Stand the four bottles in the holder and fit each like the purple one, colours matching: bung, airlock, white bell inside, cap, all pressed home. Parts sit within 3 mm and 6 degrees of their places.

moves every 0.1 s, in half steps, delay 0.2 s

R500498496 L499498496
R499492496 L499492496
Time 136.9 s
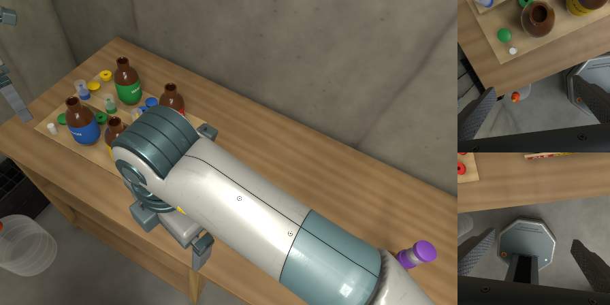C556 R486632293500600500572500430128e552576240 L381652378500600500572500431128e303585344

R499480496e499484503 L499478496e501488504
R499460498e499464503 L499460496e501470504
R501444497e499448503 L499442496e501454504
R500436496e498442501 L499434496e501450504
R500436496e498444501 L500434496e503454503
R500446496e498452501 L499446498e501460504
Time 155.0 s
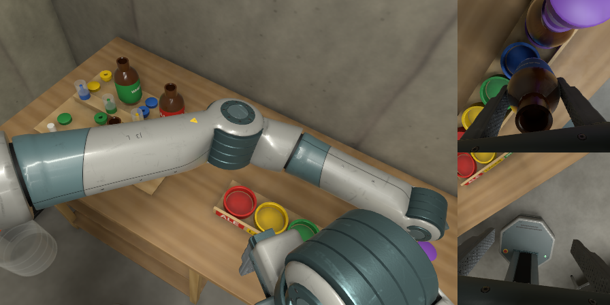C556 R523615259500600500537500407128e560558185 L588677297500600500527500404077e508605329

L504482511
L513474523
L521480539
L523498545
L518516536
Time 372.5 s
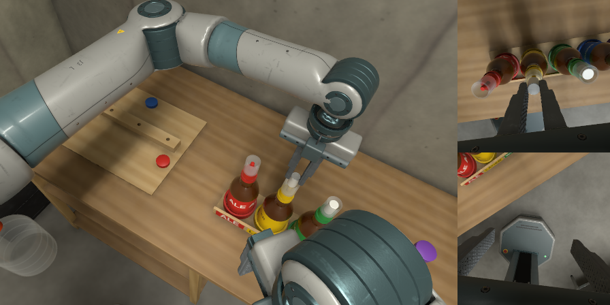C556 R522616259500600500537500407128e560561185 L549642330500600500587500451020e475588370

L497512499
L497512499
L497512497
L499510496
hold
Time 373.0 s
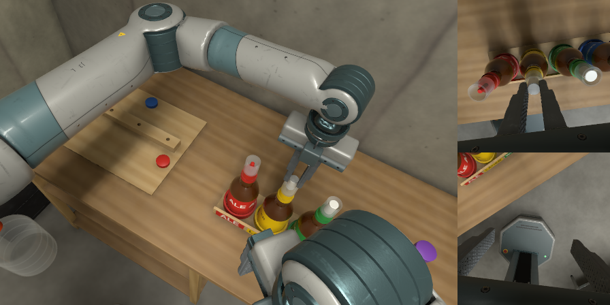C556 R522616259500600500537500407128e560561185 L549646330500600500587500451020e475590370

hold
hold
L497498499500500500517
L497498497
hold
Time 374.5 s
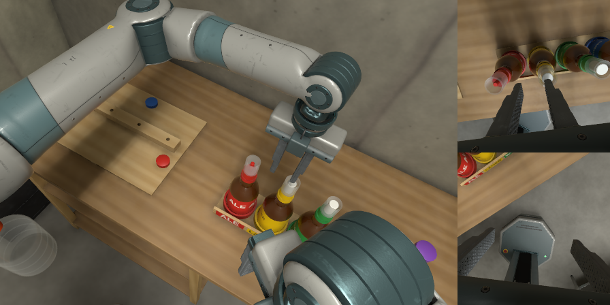C556 R522616259500600500537500407128e560561185 L540641333500600500587500451037e467589375

L373512548
L372520546
L374524546
L375530547
L377534547
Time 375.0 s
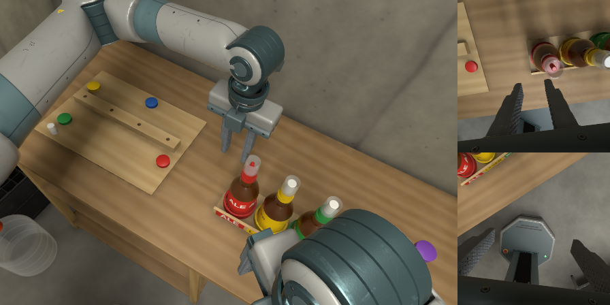C556 R522616259500600500537500407128e560561184 L513642344501600500587499451037e440590386

L377538547
L378540546
L378542546
L380542545
L380542545
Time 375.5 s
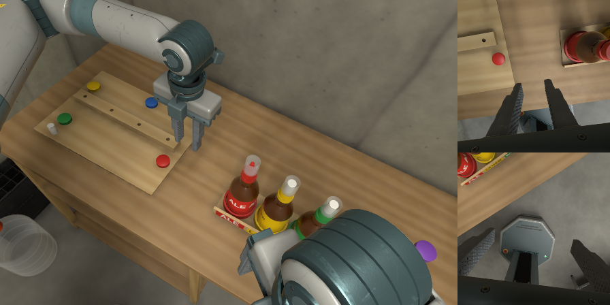C556 R522616259500600500537500407128e560562184 L487650355500600500587500451037e409593389

L378542546
L378542546
L378542546
L380542545
L380542545
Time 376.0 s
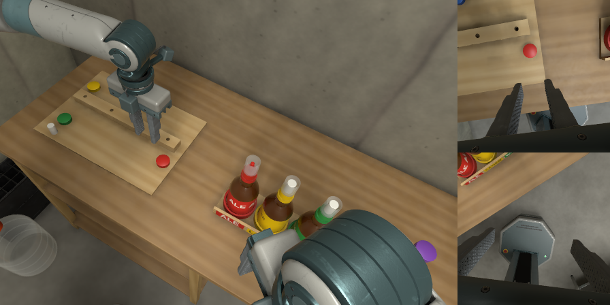C556 R522616259500600500537500407128e560562184 L461660365500600500587500451037e377590383

L380542545e390484437
L378542546e397490432
L380544545e408490432
L378544546e420480434
L380542545e429478437
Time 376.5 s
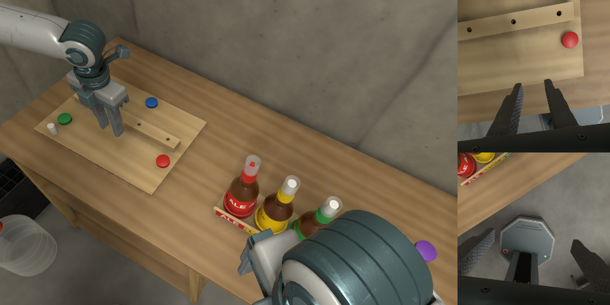C556 R522616259500600500537500407128e560562184 L435669375500600500587500451037e352584369

L380542545e437480440
L378544546e445484446
L379542548e453488449
L380544545e460492455
L384546544e466498461
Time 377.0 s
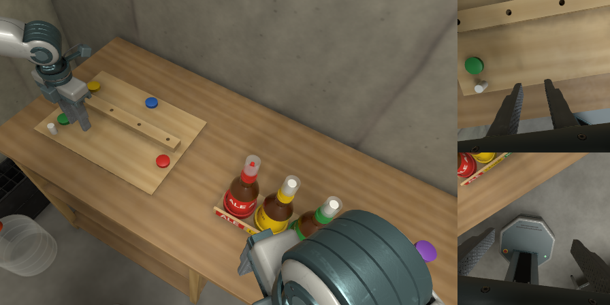C556 R522616259500600500537500407128e560562184 L409679386500600499587500451037e336580355

L395542540e474502471
L410540534
L436534524
L458528514
L479516506
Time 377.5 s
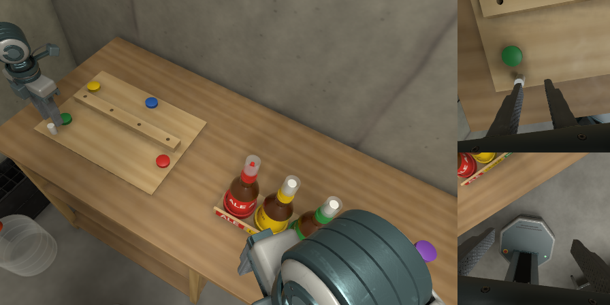C556 R522616259500600500537500407128e560562184 L386689395500600499587499451037e329580347

hold
L497500499
hold
hold
L499512498
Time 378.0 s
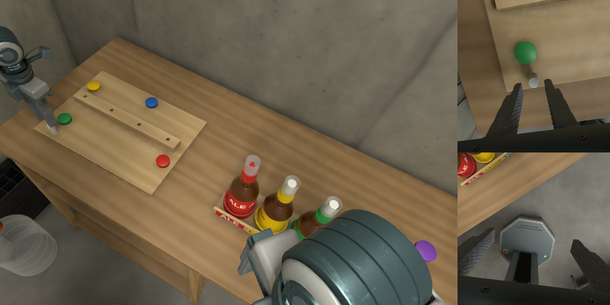C556 R522616259500600500537500407128e560562184 L380693397500600500587500451037e329581347

L502524499
L502534499
L499534498
L499526498e505516509
hold
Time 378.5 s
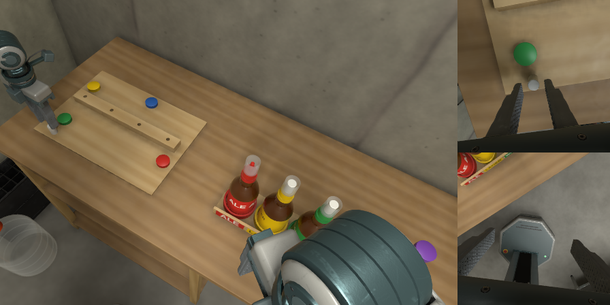C556 R522616259500600500537500407128e560562184 L381697398500600500587500451037e330582349

L499504496
hold
hold
L499498498500500500463
hold
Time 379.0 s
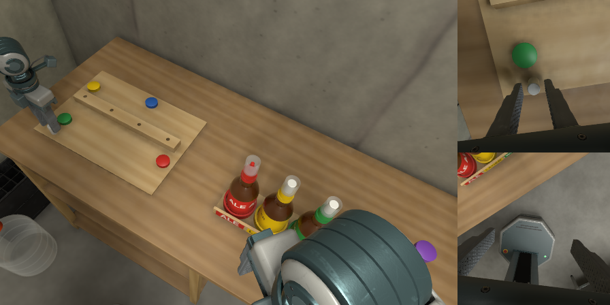C556 R522616259500600500537500407128e560562184 L380701397500600500587500451037e330584349

hold
hold
L499494498
L499482498
L499466498
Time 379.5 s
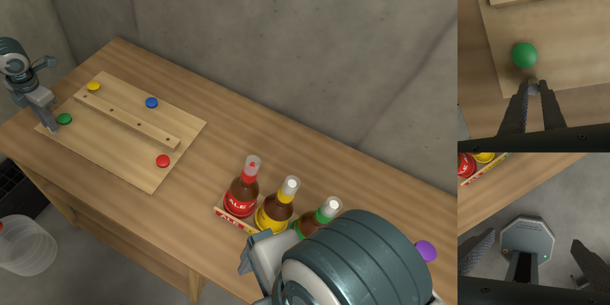C556 R522616259500600500537500407128e560562184 L381701398500600500587500451020e330584350

L499448496
L499438496
L499442496
L499454498
L499472498
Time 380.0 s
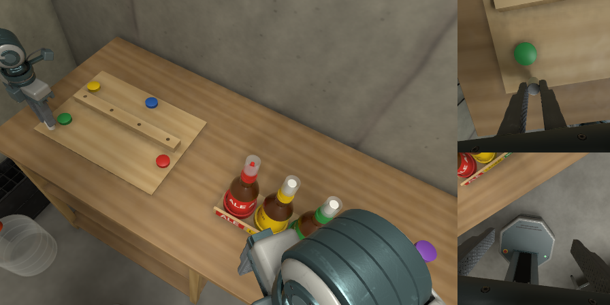C556 R522616259500600500537500407128e560562184 L380694397500600500587500451020e329581347

Le496504495
L499494498
hold
hold
hold
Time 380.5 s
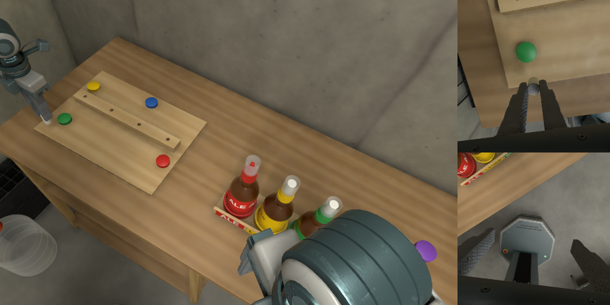C556 R522616259500600500537500407128e560562184 L381688398500600500587500451020e327579345

L516484492
L537468484
L568456470
L594452460
L611452454e531500537
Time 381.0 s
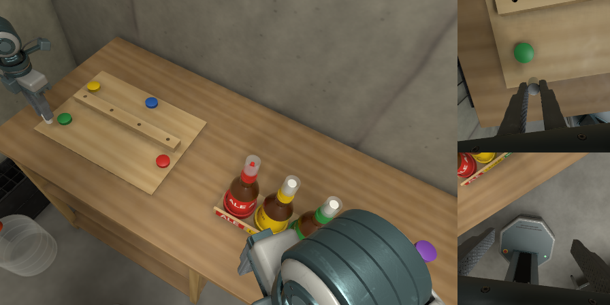C556 R522616259500600500537500407128e560562184 L383686397500600500587500451020e328578345

L616452452e537508546
L616454452e543514550
L616454452e552514557
L616458452e560518563
L618456451e568522566
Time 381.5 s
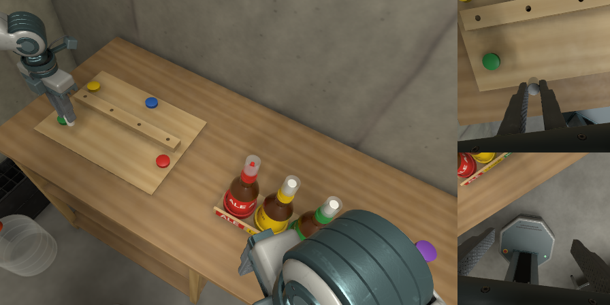C556 R522616259500600500537500407128e560562184 L406676388499600500587501451020e334578353

L618456451
L618456451
L618456451
L618456451
L616456452
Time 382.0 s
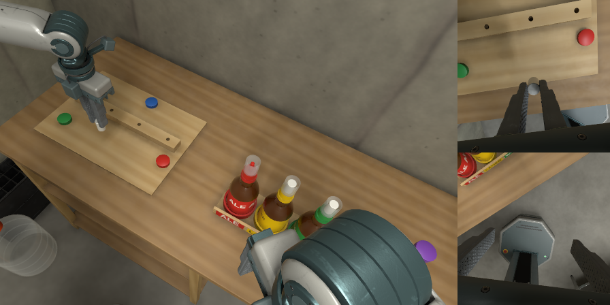C556 R522616259500600500537500407128e560562184 L431667378499600500587501451020e349582367

L616456452
L616456452
L618456451
L618456451
L618456451e646518535
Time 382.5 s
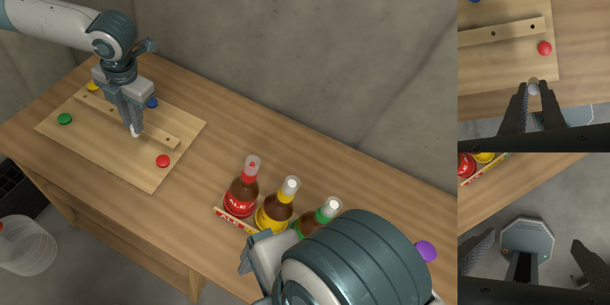C556 R522616259500600500537500407128e560562184 L457658369500600500587500451020e373589381

L616456452e647510528
L616456452
L616458452
L618454451
L618456451
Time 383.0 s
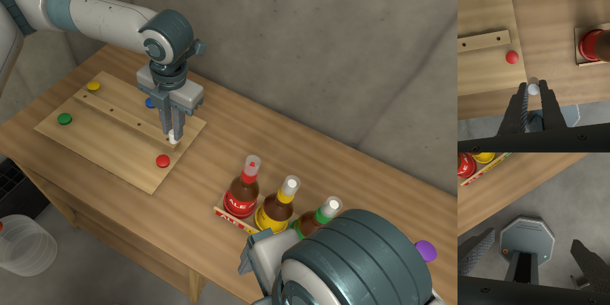C556 R522616259500600500537500407128e560562184 L482649359499600499587500451020e404593389

L618456449
L616458450
L614458451e628472471
Re501498502 L605464456e610460469
L588474462e589462470
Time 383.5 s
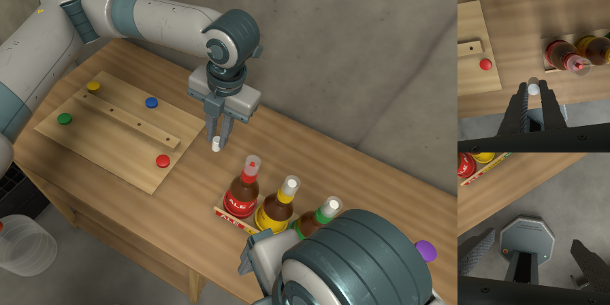C556 R522616259500600500537500407128e560562184 L508640349499600499587500451020e435593387

L562494472501500497500
L539506483
L518510491
L507506495
hold
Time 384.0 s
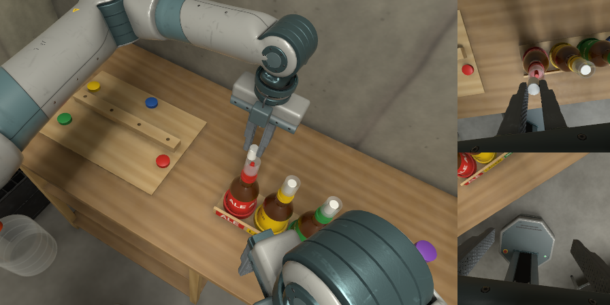C556 R522616259500600500537500407128e560561185 L526636342499600500587500451020e453587382

hold
hold
hold
hold
L497500497
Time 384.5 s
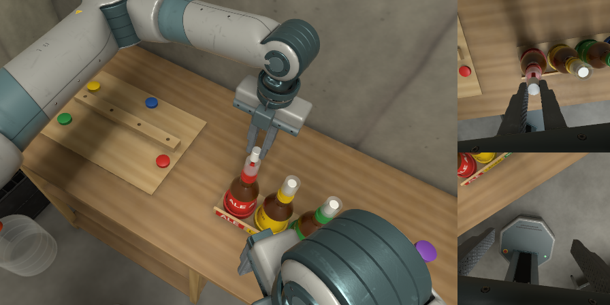C556 R522616259500600500537500407128e560561184 L527637342500600500587500451020e454587381

L499504498
L499508498
L499510498
L499512496
L499512496
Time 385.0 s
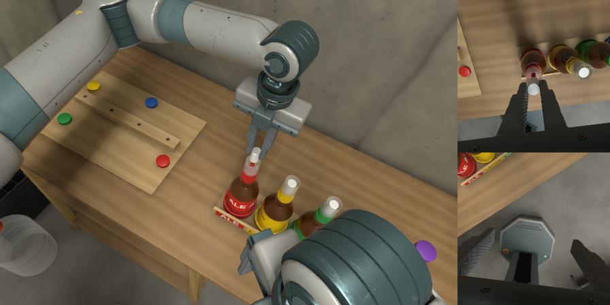C556 R522616259500600500537500407128e560561184 L527638342500600500587500451020e454588381

L499512496
L497512499
L497512499
L499512496
L499512496
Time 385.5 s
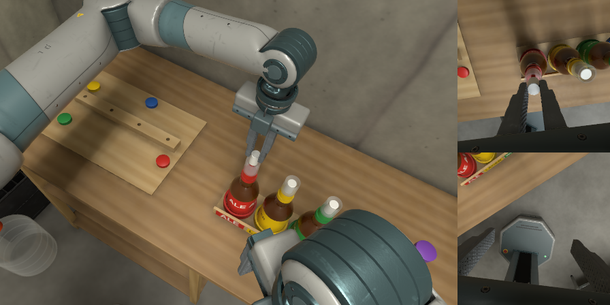C556 R522616259500600500537500407128e560561184 L527641342500600500587500451020e453589381

L499512496
L499512496
L499512496
L499512498
L499512498
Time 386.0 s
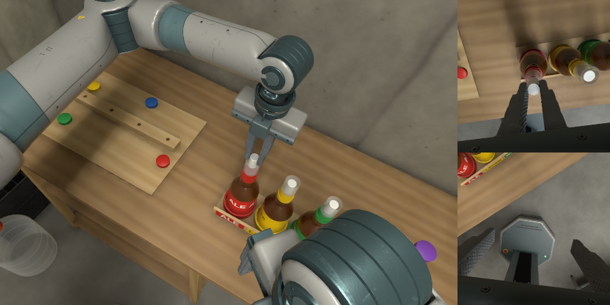C556 R522616259500600500537500407128e560561184 L527644342500600500587500451020e453591382

L499510498
hold
L497502497
hold
hold
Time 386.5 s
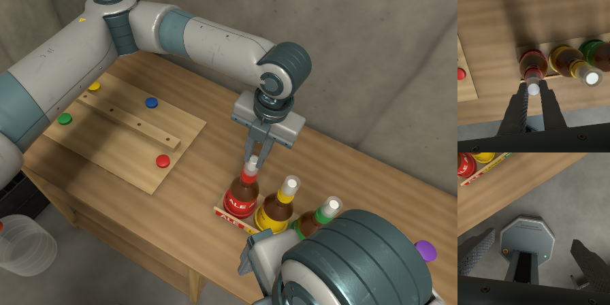C556 R522616259500600500537500407128e560561184 L527647342500600500587500451020e453592382

hold
L499498498500500500517
L499498496
hold
hold
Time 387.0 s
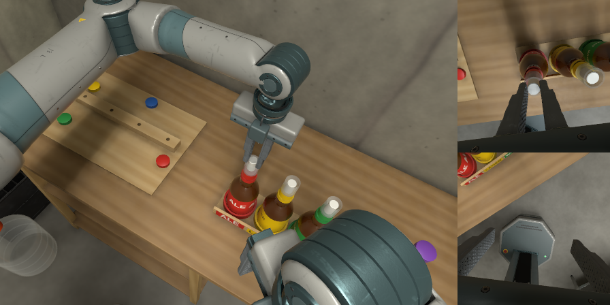C556 R522616259500600500537500407128e560561184 L527647342500600500587500451035e453593382

hold
hold
hold
L493474505
L482456515
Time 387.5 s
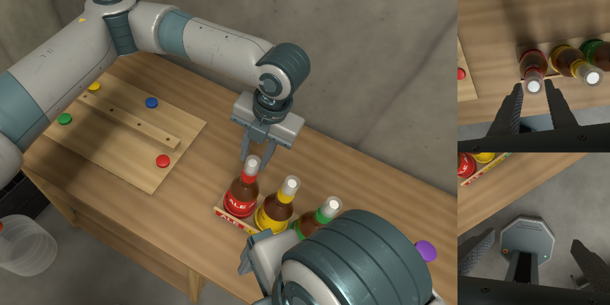C556 R522616259500600500537500407128e560561184 L527647342500600500587500451037e453593382

L459454545
L434476574
L420504592
L415528598
L417546598e393510521
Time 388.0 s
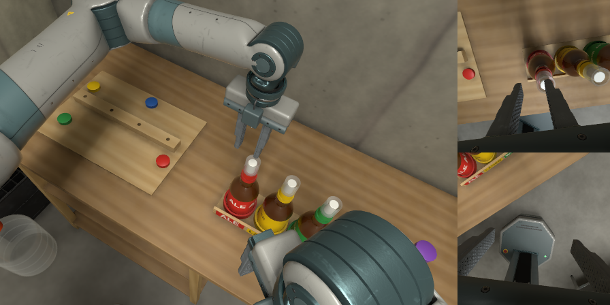C556 R522616259500600500537500407128e560561185 L522641348500600500587500451037e446590384

L418556595503500501521
L420558594
L420562592
L420562592500500500500
L420564594
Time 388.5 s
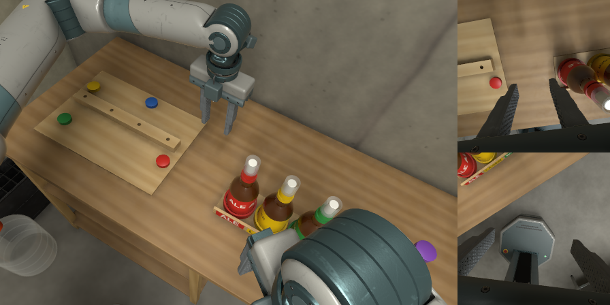C556 R522616259500600500537500407128e560561184 L504651370500600500587500451058e421593389

L422564594
L421564592
L421564592
L421562592
L421564592
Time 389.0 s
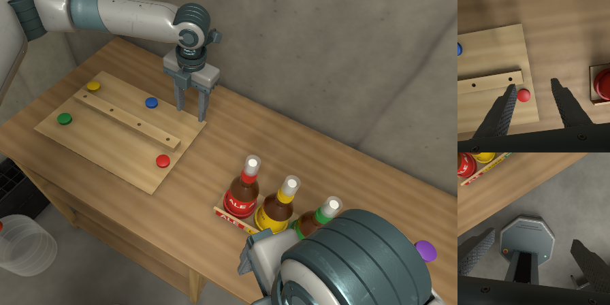C556 R522616259500600500537500407128e560561184 L487665390500600499587500451058e402595388

L421564592
L422564594
L422562594
L421564592
L423564589
